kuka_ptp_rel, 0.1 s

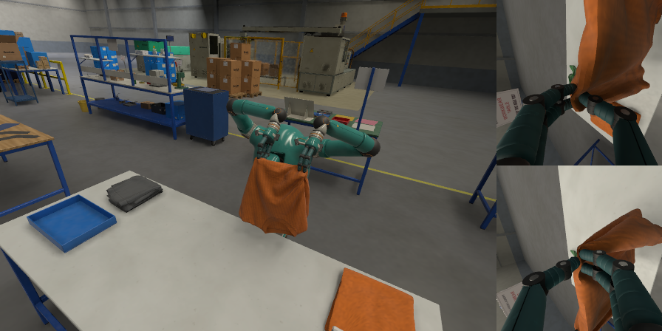R joints 141 28 -83 84 84 -86 -93, 503 105 462, 74 0 -68, -68 0 -74, 0, tips 0 -7 142, 12 9 145, -12 8 145. L joints 107 94 -57 115 85 -80 50, 508 313 465, 75 0 -66, -66 0 -75, 0, tips 0 7 142, 12 -11 146, -12 -10 145. Torso joints 471. Base. Camera 1376 554 909, -77 -45 -45, -52 85 5

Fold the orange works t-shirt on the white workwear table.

R: PTP_REL {A1 -0.22, A2 1.48, A3 0.49, A4 2.14, A5 0.77, A6 -0.53, A7 0.49}
L: PTP_REL {A1 0.59, A2 -0.67, A3 0.16, A4 1.02, A5 0.35, A6 -1.69, A7 1.85}
L: GRIP(0.0)
